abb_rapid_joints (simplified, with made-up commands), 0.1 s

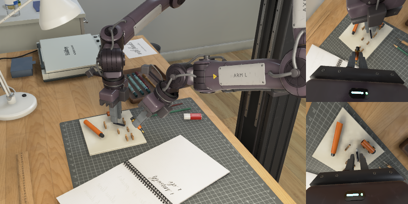R joints 5 18 -32 77 -46 -64 -63, 376 -134 791, 0 0 -100, -66 -75 0, 16. L joints 5 27 -76 94 22 -42 6, 332 -19 838, 51 -29 -81, -75 -61 -25, 10. Torso joints 921. Base. Camera 561 778 1432, -28 -80 -53, -95 33 0
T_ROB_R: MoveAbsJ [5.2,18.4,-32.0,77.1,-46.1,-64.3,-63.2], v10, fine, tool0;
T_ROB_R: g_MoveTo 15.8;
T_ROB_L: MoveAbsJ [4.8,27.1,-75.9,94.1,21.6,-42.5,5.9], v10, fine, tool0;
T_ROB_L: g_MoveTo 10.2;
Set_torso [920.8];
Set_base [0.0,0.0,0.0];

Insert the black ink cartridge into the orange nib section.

T_ROB_R: MoveAbsJ [5.1,18.7,-32.1,77.2,-45.8,-64.0,-63.3], v20, fine, tool0;
T_ROB_L: MoveAbsJ [8.0,30.5,-88.6,92.7,37.7,-29.9,-12.3], v600, fine, tool0;
T_ROB_L: g_MoveTo 0.4;
Set_base [-0.1,-0.1,0.0];
